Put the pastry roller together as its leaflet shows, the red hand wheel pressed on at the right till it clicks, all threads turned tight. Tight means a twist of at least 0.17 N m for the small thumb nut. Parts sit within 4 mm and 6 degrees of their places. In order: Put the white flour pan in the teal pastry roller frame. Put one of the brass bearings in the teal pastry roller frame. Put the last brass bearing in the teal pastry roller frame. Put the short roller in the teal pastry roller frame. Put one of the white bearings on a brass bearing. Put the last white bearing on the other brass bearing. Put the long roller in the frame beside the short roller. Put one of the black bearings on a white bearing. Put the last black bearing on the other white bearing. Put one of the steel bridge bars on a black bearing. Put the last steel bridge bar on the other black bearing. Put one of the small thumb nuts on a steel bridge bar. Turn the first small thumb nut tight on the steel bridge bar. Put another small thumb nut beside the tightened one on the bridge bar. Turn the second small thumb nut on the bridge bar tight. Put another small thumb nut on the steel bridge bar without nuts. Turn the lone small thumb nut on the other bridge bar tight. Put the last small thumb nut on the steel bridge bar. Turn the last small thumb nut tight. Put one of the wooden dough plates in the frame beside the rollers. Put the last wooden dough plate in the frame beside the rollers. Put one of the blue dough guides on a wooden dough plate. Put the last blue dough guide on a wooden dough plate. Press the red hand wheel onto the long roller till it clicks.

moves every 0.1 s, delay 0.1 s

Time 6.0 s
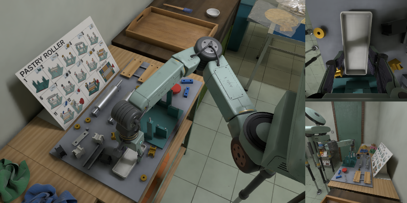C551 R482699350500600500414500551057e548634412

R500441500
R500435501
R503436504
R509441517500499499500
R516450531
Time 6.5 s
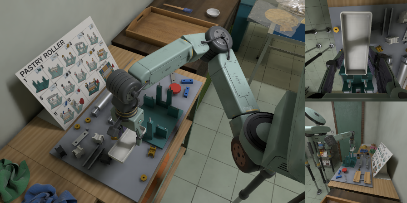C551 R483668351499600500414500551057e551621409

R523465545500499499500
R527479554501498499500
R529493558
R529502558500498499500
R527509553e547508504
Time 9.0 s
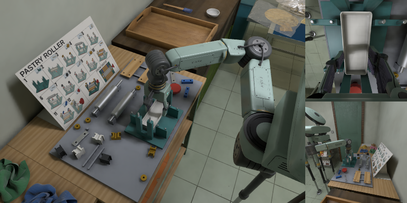C551 R505692394500600500411500546057e592637417

R500521500
R500512500
R501505500
hold
hold
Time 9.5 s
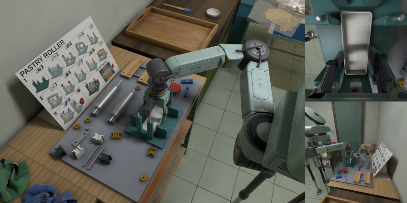C551 R506700394500600500411500546057e593642418

R500500500
hold
hold
hold
R500500500500500500510
R500500500500500500508
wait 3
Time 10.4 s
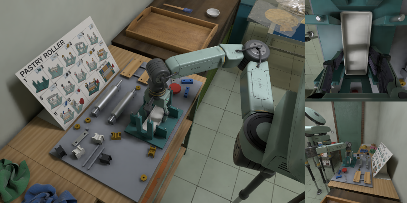C551 R506700394500600500411500546065e593642418

hold
R500485499
R499468497
R499453490500498500500
R498446482500497500500
R497445473500496499500
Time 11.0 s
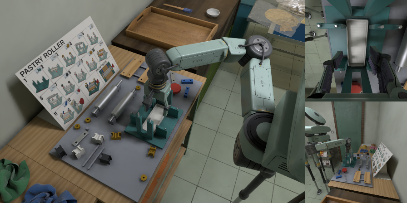C551 R505685392500600500411500545065e592636417

R496448465500494499500
R496454457500493500500
R495461452500492500491
R495473447500491499500
R494488444499491499486
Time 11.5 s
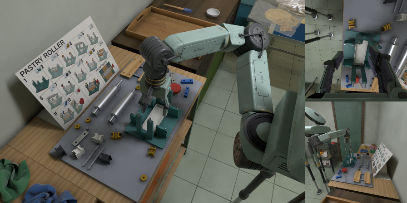C551 R503661371500600501406499534061e582621413

R495517454499493500500e470500499
R497542470499495500488e472523508
R499558485e481534513
R499559495e492529511
R500549499
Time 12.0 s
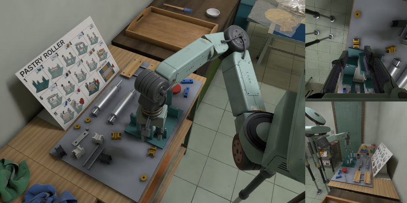C551 R501677354500600500403500525038e567624414

R501536500
R501519500
hold
hold
hold
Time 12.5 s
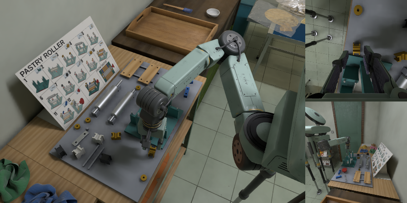C551 R501689354500600500403500525038e567631416

hold
hold
hold
R499501500
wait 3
R500510500
R499520500
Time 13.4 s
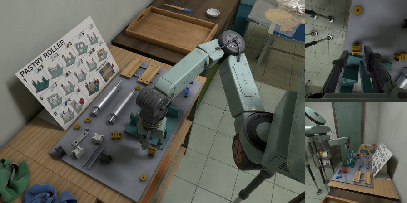C551 R501690354500600500403500525038e566631416

R499524500
R500522500
R500517500
R500513500
hold
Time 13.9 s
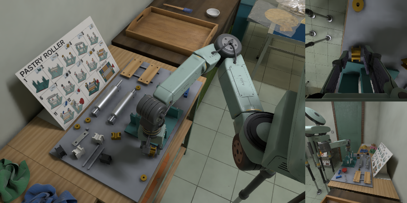C551 R501700354500600500403500525038e565635417

R500502500
R500500500
hold
R500500500500500500478
hold
hold
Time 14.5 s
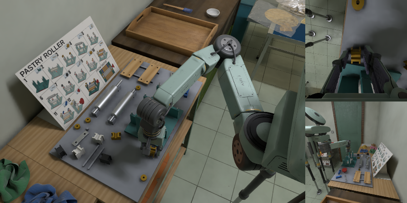C551 R501702354500600500403500525037e565636417

hold
hold
hold
hold
R500500500500500500490
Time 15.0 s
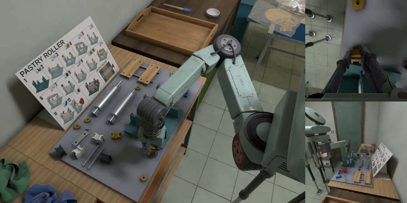C551 R501702354500600500403500525023e565636417

hold
hold
hold
hold
R500487500
R500473500
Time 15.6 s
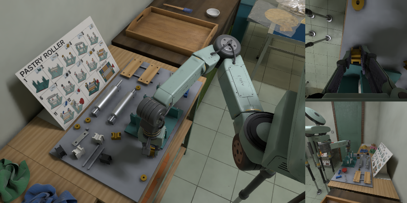C551 R501702354500600500403500525023e565636417

R500456501
R500446501500498500500
R498441504500490500500
R497441508500482499500
R495446513500474499500
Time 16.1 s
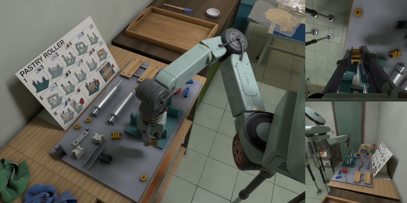C551 R501679354499600500402499520023e567627415

R495455515500468499500
R494465517500464500500e498494497
R494473517501463500500e500492497
R494480517501464500500e503491497
R494488516500464500500e502499500
